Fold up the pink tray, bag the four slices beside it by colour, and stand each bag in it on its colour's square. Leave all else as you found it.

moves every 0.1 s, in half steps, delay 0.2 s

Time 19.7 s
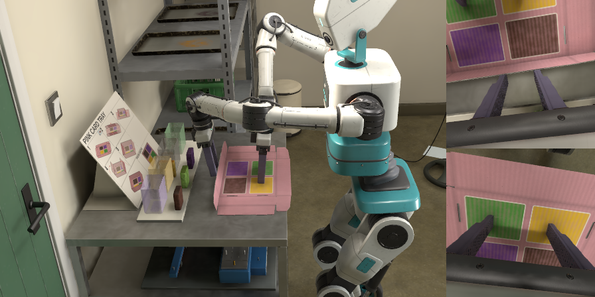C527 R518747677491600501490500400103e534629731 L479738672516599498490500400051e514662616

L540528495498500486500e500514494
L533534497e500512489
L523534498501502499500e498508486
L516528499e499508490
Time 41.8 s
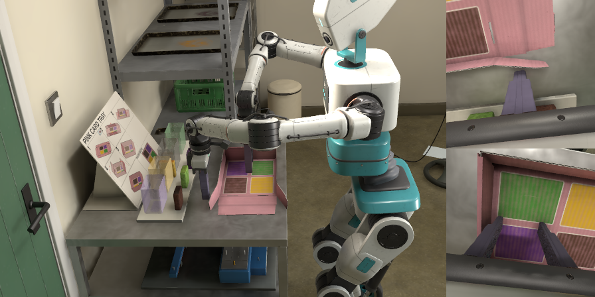C527 R508747693500600500491500400068e533653758 L472744636500600499491499400000e517660583

L580502538511500497500e513492473
L563502567521500496500
L538502577526500495500
L508502575526500495500
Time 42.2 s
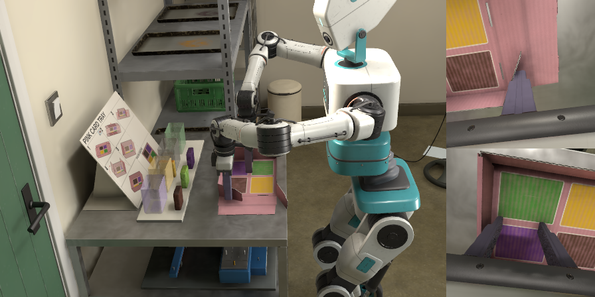C527 R508747693500600500491500400068e533653758 L491744641500600508491508401000e522658570

L477502569521502496500
L459502561517502498500
L468500539511500497500
L491500508
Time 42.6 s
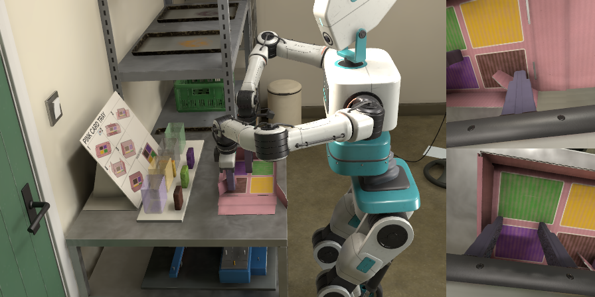C527 R508747693500600500491500400068e533653758 L490744654502598522491522403000e521662572

L519494474494500503500e510480479
L537488446486500502500
L527468433480500502500
L515452434477500499500
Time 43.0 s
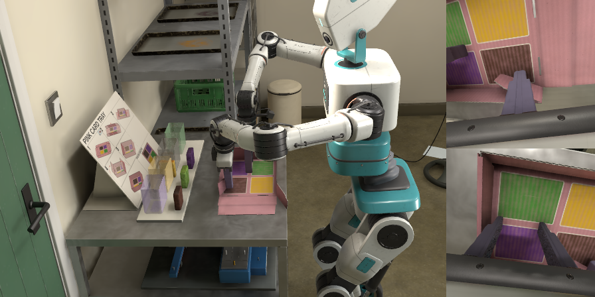C527 R508747693500600500491500400068e533653758 L492743652502598520491520403000e521661571

L538456450480500497500
L570468469483500491500
L586476477485500490500e509470495
L588476480486500491500
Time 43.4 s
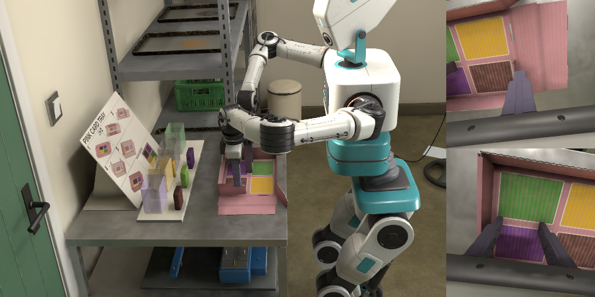C527 R508747693500600500491500400068e533653758 L499735641502600508491508401000e524655568

L590484481490500493500
L588492483494500494500
L588496483
L587502481e517490481
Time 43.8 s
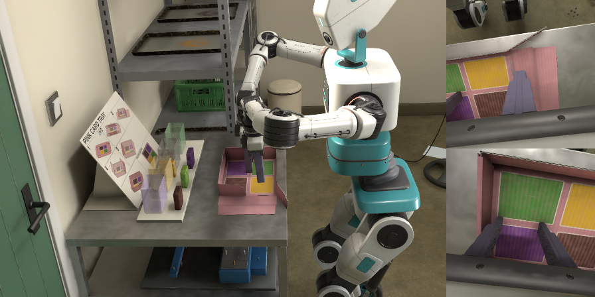C527 R508747693500600500491500400068e533653758 L519730637507600500491500400000e526650565

L581514484
L571530488
L541558491
L506576494500500500500
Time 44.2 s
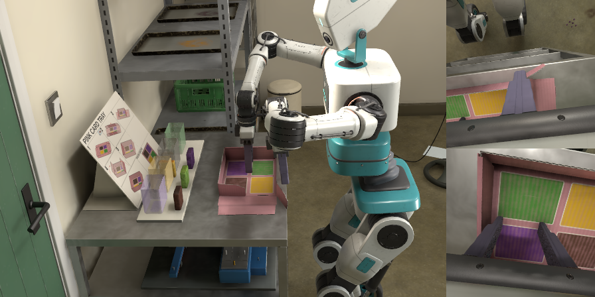C527 R508747693500600500491500400068e533653758 L537732634508600499491500400000e530649561

L457556480500502508500
L416524467501502516500
L403508482503500511500e515498483
L408502513
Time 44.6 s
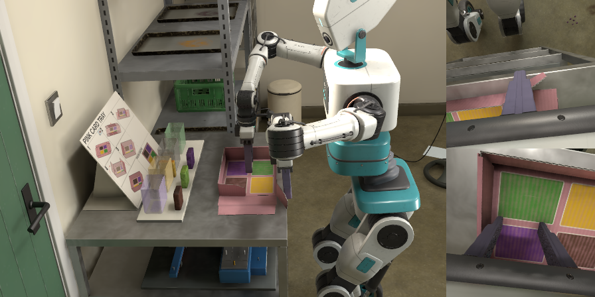C527 R508747693500600500491500400068e533653758 L535744630504600499490499400000e529655560

L424500553511500500500
L448502579521500499500
L478502581526500498500
L505500575526500498500
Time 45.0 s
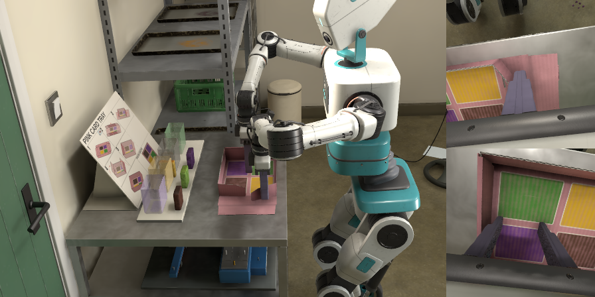C527 R508747693500600500491500400068e533653758 L517744636501600505491505401000e528656561

L532500566524500499500
L550500552518500499500e497506503
L536502529510500499500
L507500507
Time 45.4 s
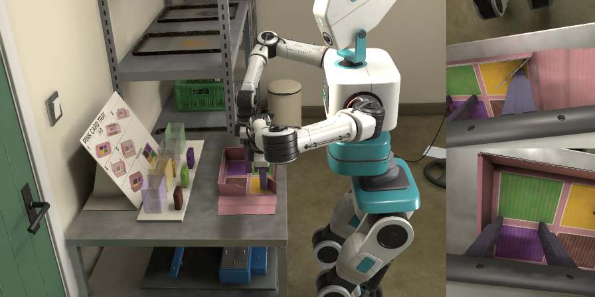C527 R508747693500600500491500400068e533653758 L520744652502597522491522403000e526660564

L472494479494500500500
L449486455487500501500
L455468441482500501500
L471456434477500502517
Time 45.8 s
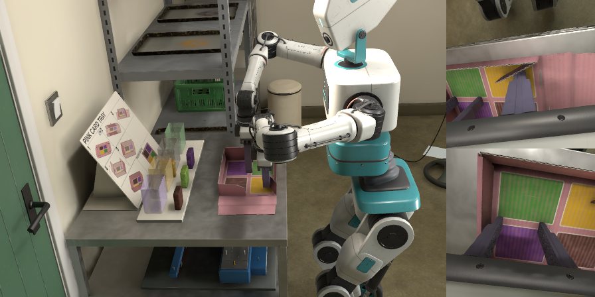C527 R508747693500600500491500400068e533653758 L518743649502598520490520403000e526658563

L468472426480502502500
L457498420484504501534e523490470
L451510417489504500500e526496467
L451510419490506501538
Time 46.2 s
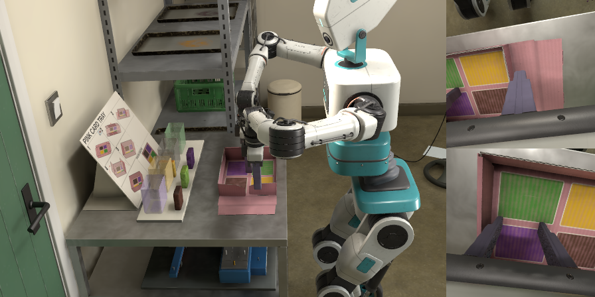C527 R508747693500600500491500400068e533653758 L511737633501600507489507401008e531654558

L457518417490506501500
L464526416492506500504
L474534417494506500500
L484538425
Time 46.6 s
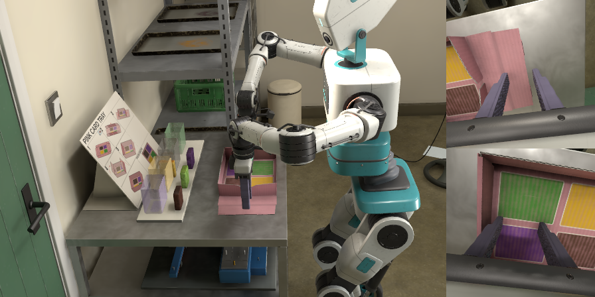C527 R508747693500600500491500400068e533653758 L502740615501600501484501401050e537656551

L493526455499502501500
L499510484499502501500
L497502500
hold
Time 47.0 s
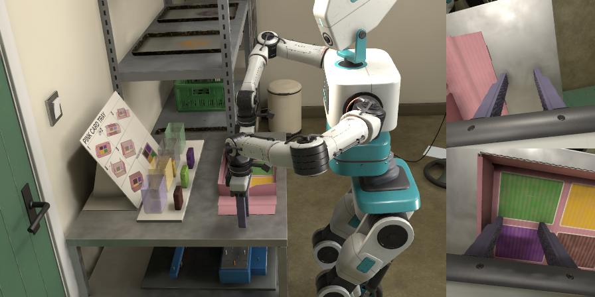C527 R508747693500600500491500400068e533653759 L500746604500600500482500402050e542659546

L499502501
L501510507
L504518513e490496510
L504514518e487494512
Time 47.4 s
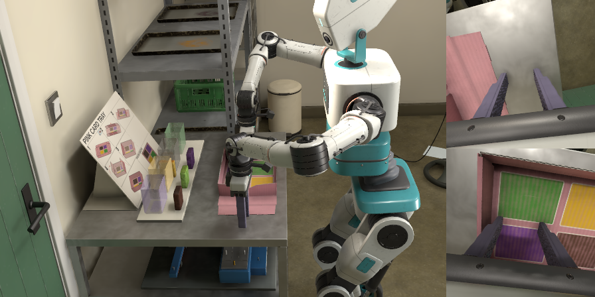C527 R508747693500600500491500400068e533653758 L500746605500600499482499402050e541660546

L501504518501500501500e491500508
L500502514501500507500
L500500508504500516500
L498500507506500524500
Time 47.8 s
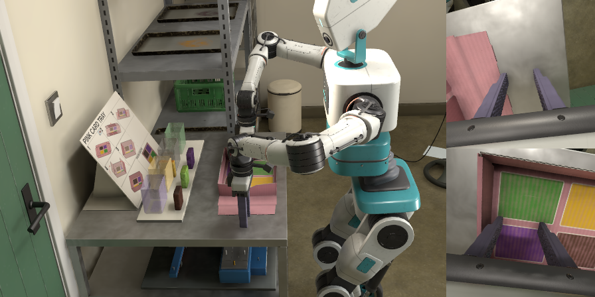C527 R508747693500600500491500400068e533653759 L501748608498600499482498402049e540659547

L500500508508500529500
L500498508508500529500
L501498510506496524500
L504498510505484514500
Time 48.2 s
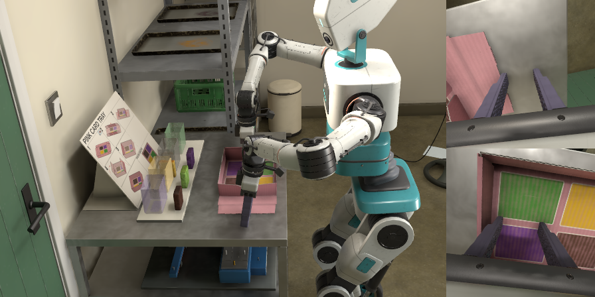C527 R508747693500600500491500400068e533653759 L501747608480598501483498401049e545660543

L507498510504474502500
L505490511502482487500
L501480513502494476500
L498472518502504470500e472472523
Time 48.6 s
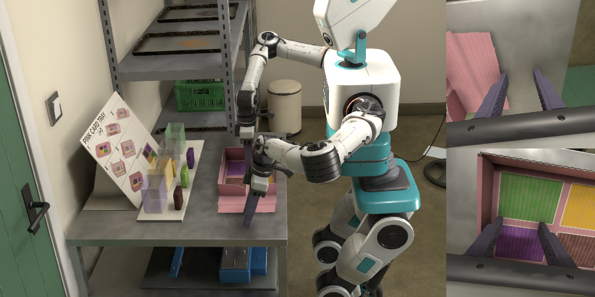C527 R508747693500600500491500400068e533653759 L502746608474597499498498400049e547661542

L498464524501508469500
L498454532501510475500
L499448542501508480500
L501448557502504490500
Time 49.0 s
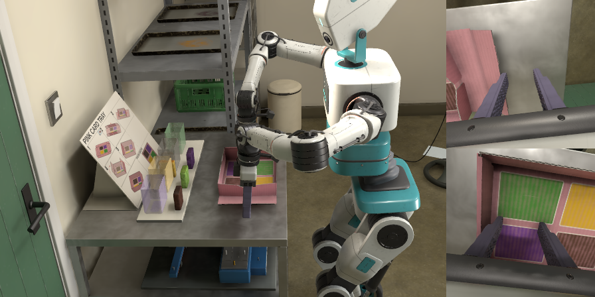C527 R508747693500600500491500400068e533653758 L502738612496600499493499400050e540655548

L502454569
L503468582500500500500
L505484589e453476569
L505500586e457484568
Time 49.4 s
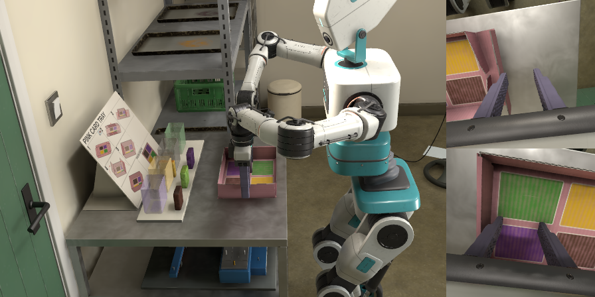C527 R508747693500600500491500400068e533653758 L503728626500600499491499400050e531650558

L505514578e464496558
L504528560e472508549
L502536540500500500493e479514533
L501538530e484514526
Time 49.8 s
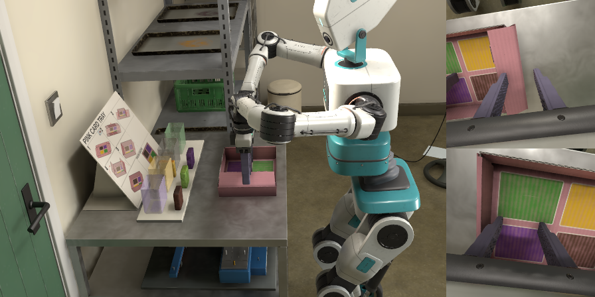C527 R508747693500600500491500400068e533653758 L505729642500600499491499400050e524648570

L499534525501500499490
L500532514
L499530501
L497518497
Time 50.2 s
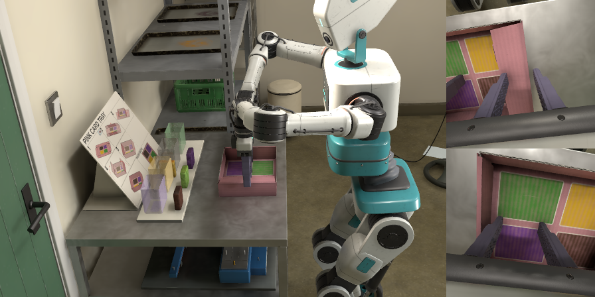C527 R508747693500600500491500400068e533653758 L505736648500600499491499400041e520651577

L499508499
hold
hold
hold
hold
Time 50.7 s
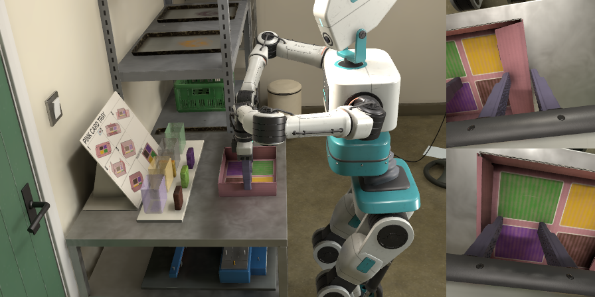C527 R508747693500600500491500400068e533653758 L505739648500600500491500400040e520653577

L497516497500500500492
L497528494500500500486
L497528491
L497520491
L497512494
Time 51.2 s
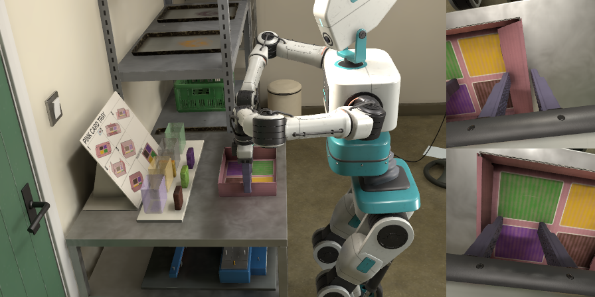C527 R508747693500600500491500400068e533653758 L505743647500600500491500400029e520655576

L499508496500500500474
L497504491
L497504489
L497502489
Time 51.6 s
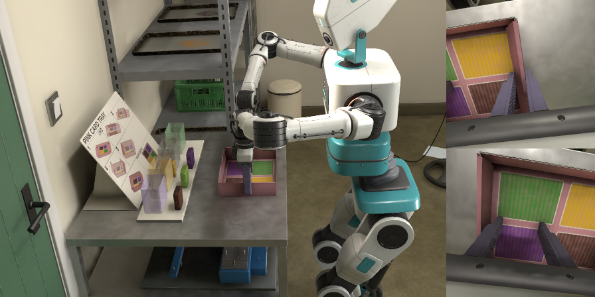C527 R508747693500600500491500400068e533653758 L505744645500600501491501400017e520656575

hold
hold
hold
hold
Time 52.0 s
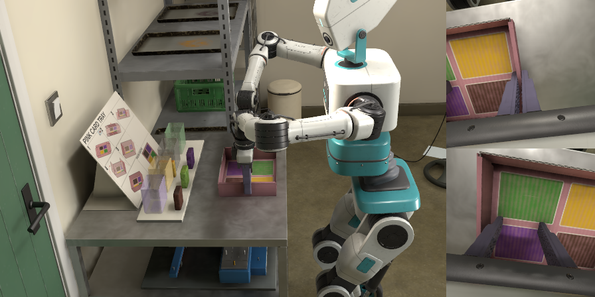C527 R508747693500600500491500400068e533653758 L505744644500600500491500400006e521656574

R501476501 L499516499
R501432501 L499526499
R496404501497504500500 L499538499
R494404503496508498495 L499546499
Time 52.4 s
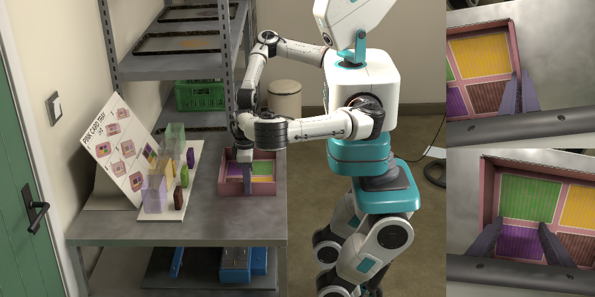C527 R508743693500600500491500400068e533652759 L505744644500600500491500400006e521656574

R491422505492518497500 L499546499
R488442508487528498490e526478530 L499542499500500500520
R487458510484532498500e527484532 L499532499
R487466510486532497487 L499522499500500500524e498502504
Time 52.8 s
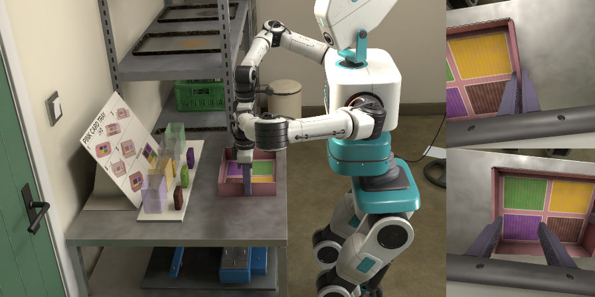C527 R508724694500600495481495402068e538644763 L505745644500600500491500400006e520656574

R486470511486530497500 L499516499
R487470510484530498496 L499506499501500499512
R490468510486532500500 L500474503
R493468510486532500496 L500458503
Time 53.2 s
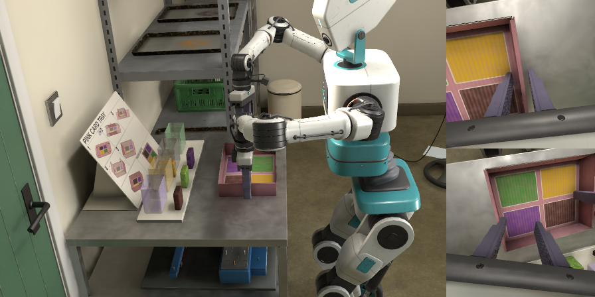C527 R505716696499598483456484412050e545642772 L504746644500600499491499400032e520656574

R490470510486532500500 L500470500
R488474511487530498500
R493484507492518497500
hold
